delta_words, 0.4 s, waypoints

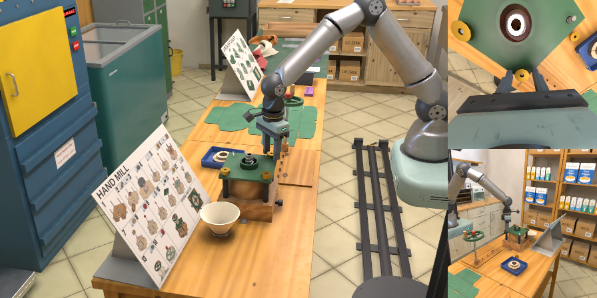R 136 688 1299, -1 100 0, -53 0 85, 42. Base. Camera 851, -1 46 89, 100 2 0

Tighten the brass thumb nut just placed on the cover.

R right 0 ccw 55
